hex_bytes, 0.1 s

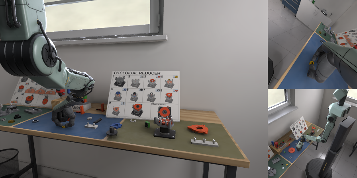R -350 315 733, 0 100 0, -95 0 30, 4, tips 22 38 129, 24 72 131, 8 52 90, -14 49 79. Base. Camera 1096, 0 17 99, 100 1 0

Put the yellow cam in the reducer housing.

800800800800800800F538008008008008008008008007ED800800800800800800
